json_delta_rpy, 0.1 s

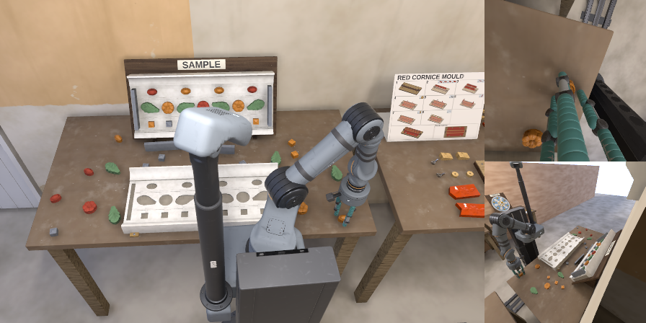R 292 -330 21, 0 -1 -100, -61 -79 1, 46. Base. Camera -488 156 1314, 64 -7 -76, -9 -100 2

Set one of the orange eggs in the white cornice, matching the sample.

{"arm": {"grip": 0.18}}
